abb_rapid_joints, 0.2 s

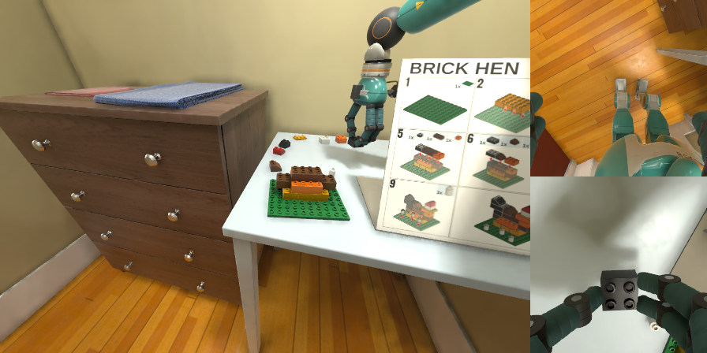R joints -17 104 3 94 -76 64 33, 318 -586 85, -1 1 -100, -83 55 1, 25, tips 0 -20 144, 12 22 146, -12 22 146. L joints 109 60 -49 114 -61 112 -4, 349 132 389, 0 0 -100, 0 -100 0, 126, tips 0 75 145, 12 -74 147, -12 -74 147. Torso joints 465. Base. Head -46 32. Camera 170 -64 255, 59 -61 -53, -72 -70 0
T_ROB_R: MoveAbsJ [-17.3,104.1,3.1,94.1,-75.9,63.5,33.0], vmax, fine, tool0;
T_ROB_R: g_MoveTo 25.1;
T_ROB_R: Set_thumb [0.0,-20.4,144.2];
T_ROB_R: Set_index [11.5,22.1,146.0];
T_ROB_R: Set_middle [-11.5,21.5,146.0];
T_ROB_L: MoveAbsJ [108.7,60.3,-49.2,113.5,-61.5,111.5,-3.8], vmax, fine, tool0;
T_ROB_L: g_MoveTo 126.1;
T_ROB_L: Set_thumb [0.0,75.1,145.4];
T_ROB_L: Set_index [11.5,-74.0,146.5];
T_ROB_L: Set_middle [-11.5,-74.1,146.5];
Set_torso [465.4];
Set_base [0.0,0.0,0.0];
Set_head [-45.8,32.1];

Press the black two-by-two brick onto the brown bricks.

T_ROB_R: MoveAbsJ [-3.8,101.5,-3.5,103.8,-81.9,68.6,49.7], vmax, fine, tool0;
T_ROB_R: g_MoveTo 10.5;
T_ROB_R: Set_thumb [0.0,7.4,130.2];
T_ROB_R: Set_index [11.5,-1.8,137.0];
T_ROB_R: Set_middle [-11.5,-2.5,136.1];
T_ROB_L: MoveAbsJ [108.4,60.2,-49.2,113.5,-61.6,111.4,-3.9], vmax, fine, tool0;
Set_base [0.1,0.1,0.0];
Set_head [-45.7,32.1];
